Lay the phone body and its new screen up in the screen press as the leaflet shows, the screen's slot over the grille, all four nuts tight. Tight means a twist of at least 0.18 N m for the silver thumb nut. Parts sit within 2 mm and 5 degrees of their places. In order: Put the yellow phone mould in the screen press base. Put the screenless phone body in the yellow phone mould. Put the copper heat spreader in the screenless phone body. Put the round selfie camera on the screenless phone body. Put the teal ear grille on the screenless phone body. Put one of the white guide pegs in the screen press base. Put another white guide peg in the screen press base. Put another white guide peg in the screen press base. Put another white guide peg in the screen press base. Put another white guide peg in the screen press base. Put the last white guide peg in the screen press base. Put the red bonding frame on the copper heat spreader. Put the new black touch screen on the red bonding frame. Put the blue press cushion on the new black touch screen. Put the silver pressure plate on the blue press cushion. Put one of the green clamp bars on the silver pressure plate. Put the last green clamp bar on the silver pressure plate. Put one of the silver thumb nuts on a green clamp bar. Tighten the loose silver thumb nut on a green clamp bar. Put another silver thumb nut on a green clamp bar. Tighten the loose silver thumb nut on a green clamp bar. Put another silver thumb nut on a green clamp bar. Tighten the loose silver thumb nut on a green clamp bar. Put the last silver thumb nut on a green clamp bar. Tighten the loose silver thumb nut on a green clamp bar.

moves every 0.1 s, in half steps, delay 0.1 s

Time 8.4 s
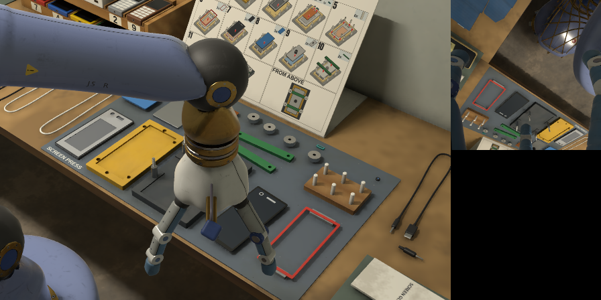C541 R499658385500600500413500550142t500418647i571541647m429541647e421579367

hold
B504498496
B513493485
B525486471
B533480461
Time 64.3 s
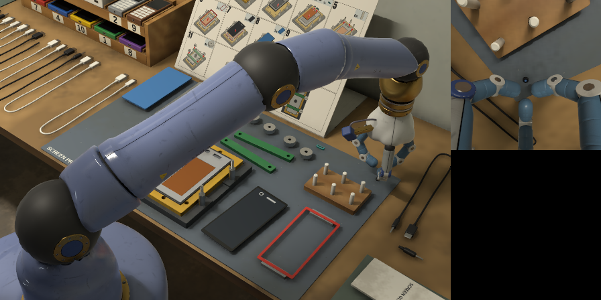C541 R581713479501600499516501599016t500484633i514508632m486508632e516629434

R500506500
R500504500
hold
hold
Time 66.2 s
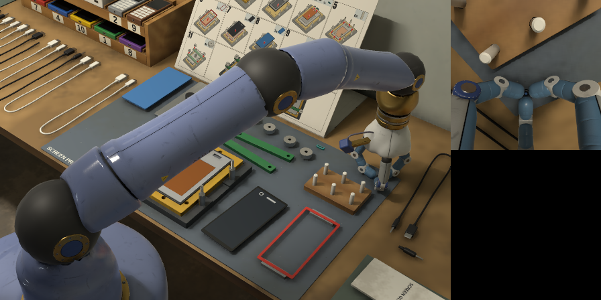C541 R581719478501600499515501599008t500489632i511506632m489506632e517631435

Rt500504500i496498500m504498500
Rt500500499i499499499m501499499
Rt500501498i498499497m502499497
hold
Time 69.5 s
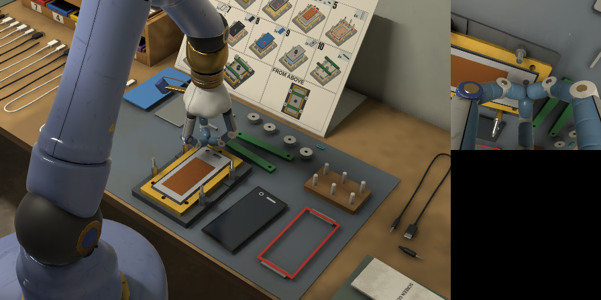C541 R497707492501600499575500566004t500491632i509505633m491505633e472591436

hold
hold
R500512500
R500524500
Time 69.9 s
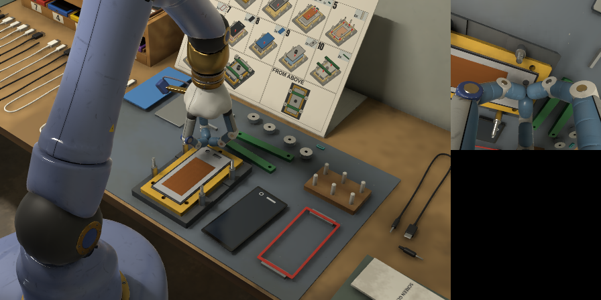C541 R497707492500600500575500566004t500491632i509505633m491505633e472591436

R501526499
R501520499
R500510500
R500504500
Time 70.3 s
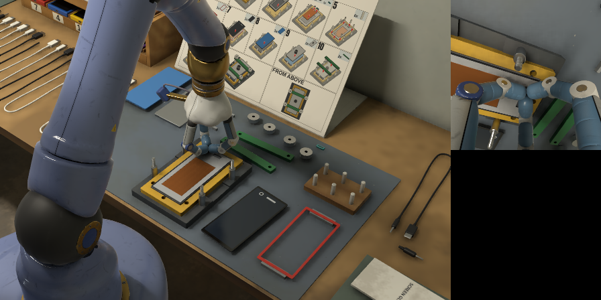C541 R497712492500600500575500566004t500491632i509505633m491505633e474593438

hold
hold
Ri499500499m501500499
Rt500500499i499500500m500500501
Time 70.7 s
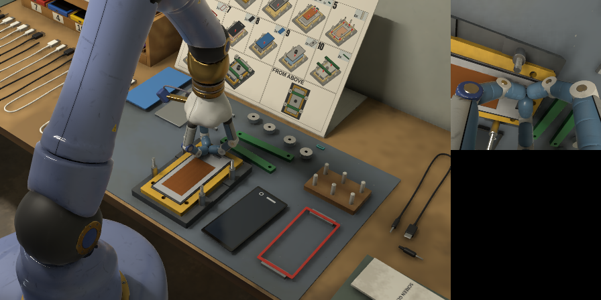C541 R498712492500600500575500566004t500491633i509505633m491505633e474593438

Rt500499500i501501500m499501500
Rt500498500i502501500m498501500
Rt500497500i503501500m497501500
Rt500495500i503502500m497502500
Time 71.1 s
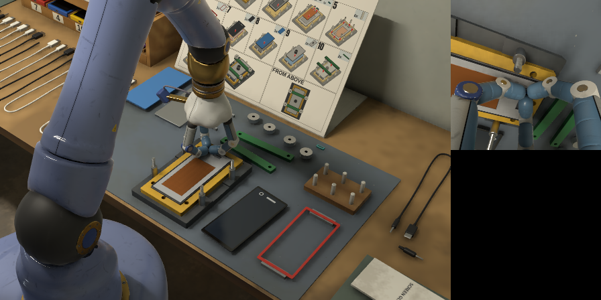C541 R498713492500600500575500566005t500490632i510506632m490505633e474593438

hold
hold
Rt500499500
hold
R500492500
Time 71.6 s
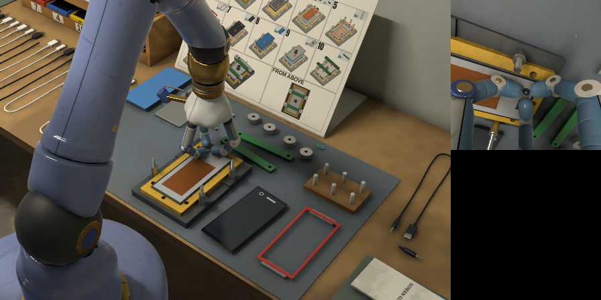C541 R498713492500600500575500566013t500485632i513507632m487507633e474593438

R500480500
R500472500
R500472500
R500480500
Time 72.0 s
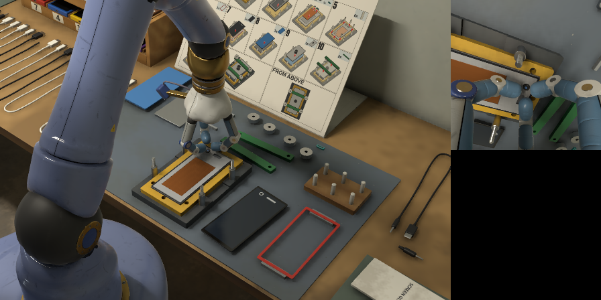C541 R497709492500600500575500566013t500485632i513507632m487507633e473592437

R500490500
hold
hold
R510500502500488500500t500499500i501501500m499501500
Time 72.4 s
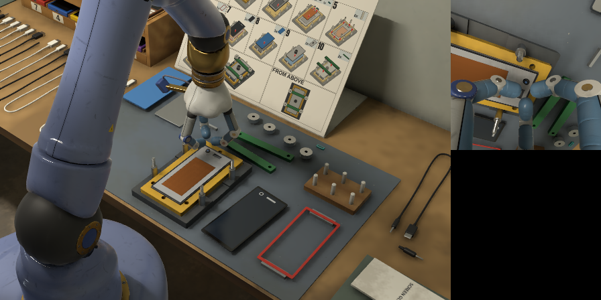C541 R497707492500600500575500566013t500485632i513507632m487507633e472591435

R521500505500472500500
R538500508500452500500
R549500512500434500500
R562500513500418500500
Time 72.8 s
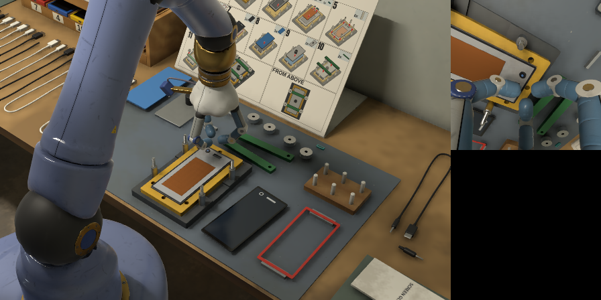C541 R502707493500600500562500579015t500484632i514508633m487508633e475592436

R567500514500408500500
R570500514501404499500
R572500515501404499500
R572500515501404499500
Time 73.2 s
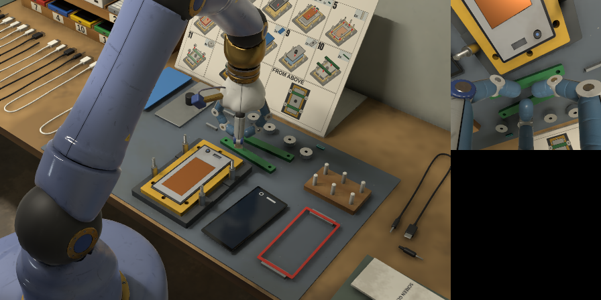C541 R515707495500600499503501600016t500484632i514508633m486508633e486597436

R570500514501404499500
R570498514501404499500
R570498517501404499500
R572500515501404499500
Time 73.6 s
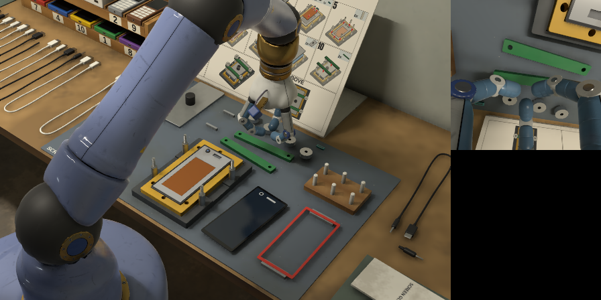C541 R530707498500600500438500578016t500484632i514508633m486508633e497605435

R570502514501404499500
R570504514500404497500
R566508515500408497500
R558520512501420499500
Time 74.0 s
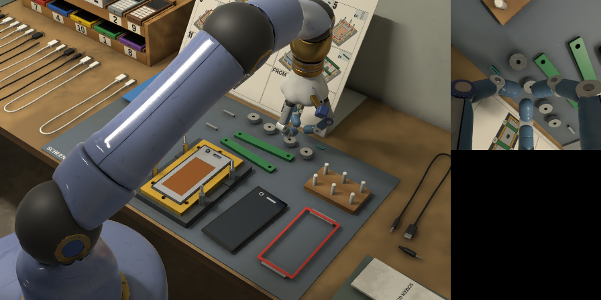C541 R543707501500600500404500528016t500484632i514508633m486508633e508616435

R545530510501438499500
R528532507501462499500
R511526503501482499500
hold
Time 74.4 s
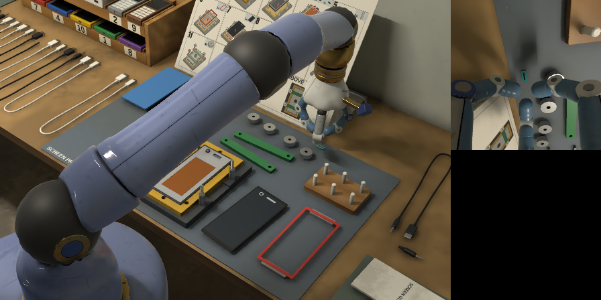C541 R554711503500600499403500476016t500484632i514508633m486508633e513626437

R500504500
hold
hold
R500510497499492499500
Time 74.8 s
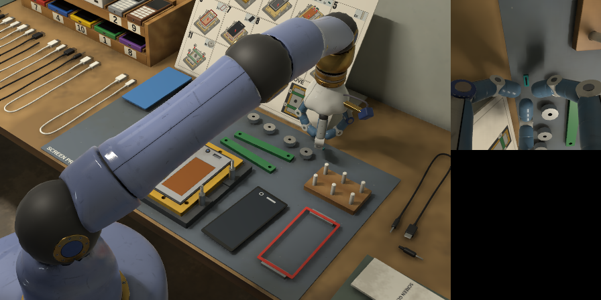C541 R555714503500600500404500472016t500484632i514508633m486508633e514627437

R500520497499486499500
R500526497500490500500
R501522499500496500500
R500514500
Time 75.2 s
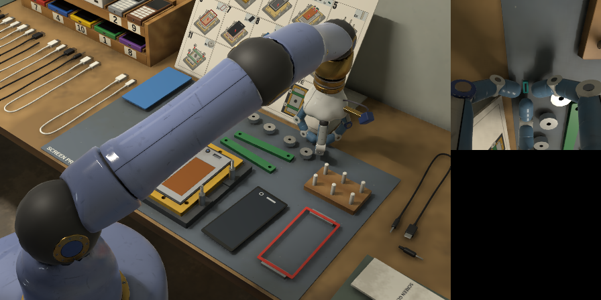C541 R555718502501600499406501465016t500484632i514508633m486508633e514629437

hold
hold
hold
Rt500505500i496497500m504497500
hold
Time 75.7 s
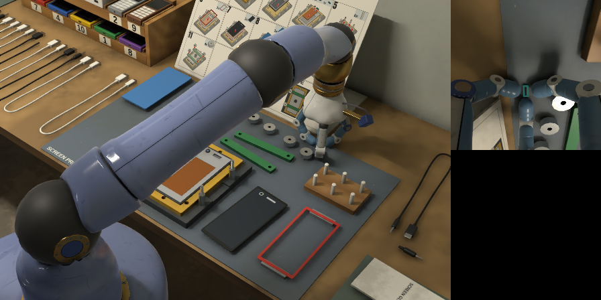C541 R555719503501600499406501465015t500485632i514508633m487508633e515630438

Rt500504500i496497500m504497500
Rt500501499i497499498m503499498
Rt500501499i498499498m502499498
hold
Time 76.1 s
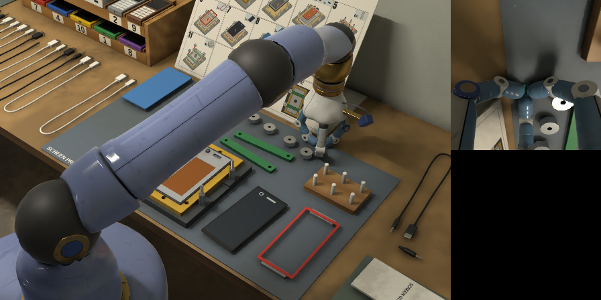C541 R555719503501600499406501465007t500488632i510506633m490506632e515629438

Ri499498499
hold
hold
R499484499500502500500m500500501
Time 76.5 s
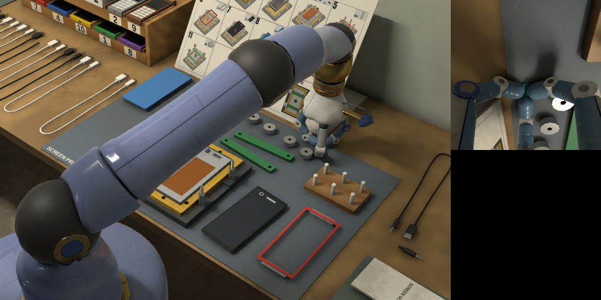C541 R555719503501600499406501465007t500488633i510506632m491505632e515630438

R494468497500510500500
R482456495500532500500t500502499m501499500
R469454490500554500500
R454462486500576500500e474444486
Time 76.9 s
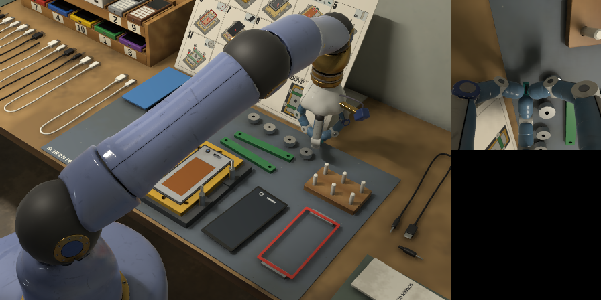C541 R554714502501600499403501475007t500488633i510506632m491505632e513625436

R445474483499592499500e468444489
R441484481497600500500e461446496
R440488482500602500500
R440488482500602500500
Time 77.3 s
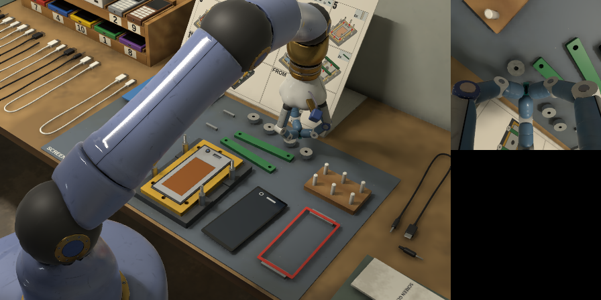C541 R541708499502600499411503545007t500488633i510506633m491505632e506613434

R441488481500602500500
R441488481499602499500
R441488481500602497500
R441488481501602499500
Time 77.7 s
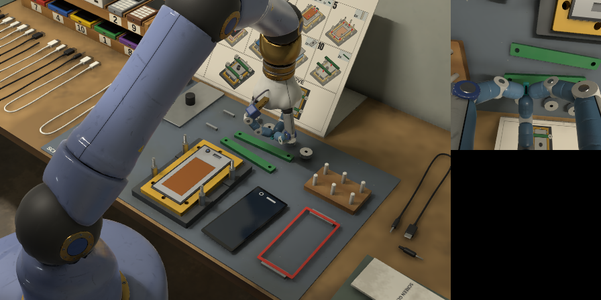C541 R529705495503600498465503594007t500488633i510506633m491505632e495602434

R441488481501602499500
R443488482501602499500
R441490484500602497500
R443492482500600497500
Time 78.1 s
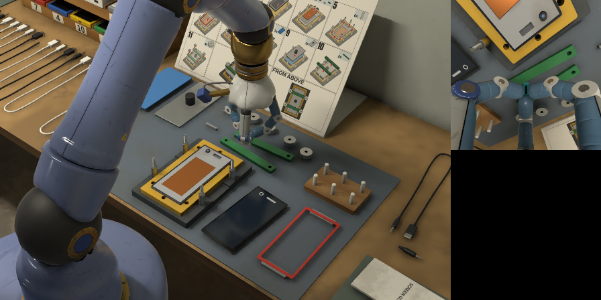C541 R518703492504600498528501596007t500488633i510506633m491505632e483595434

R443496482502598496500
R450508484503588497500
R458520487501574499500
R475526491500546500500
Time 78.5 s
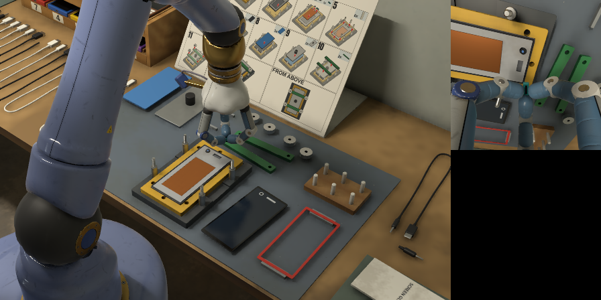C541 R507703488505600497583498555007t500488633i510506633m491505632e472590434

R487524495500522500500
R496514498
hold
hold
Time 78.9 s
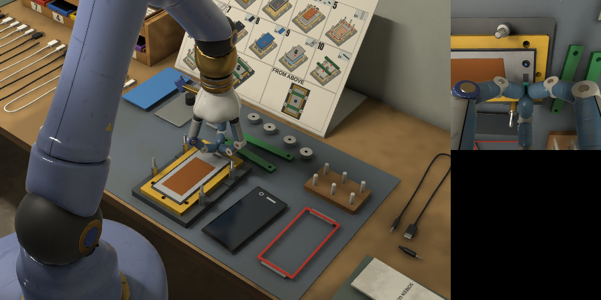C541 R503707487504600496594497535007t500488633i510506633m491505632e471591436

R503512500503498503500
R503524500507496507500
R503526500
R500518500503498503500
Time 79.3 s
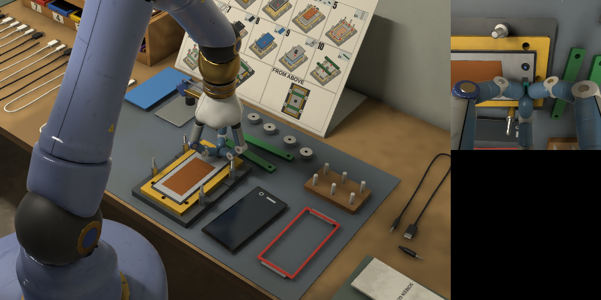C541 R503711487501600499593499537007t500488633i510506633m491505632e473591436

R499510501
R500502500503500500500
hold
R500500500
